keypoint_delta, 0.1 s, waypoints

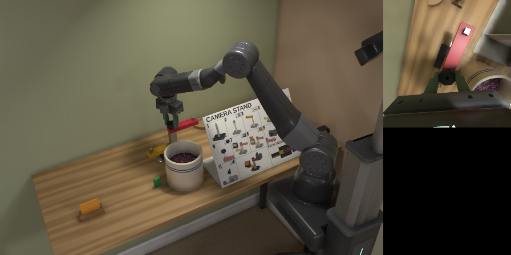R -138 1017 1403, 0 100 0, 81 0 -59, 38. Base. Camera 1191, -3 60 80, 100 5 0

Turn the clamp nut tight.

R499500500490500509512499491 B501499500
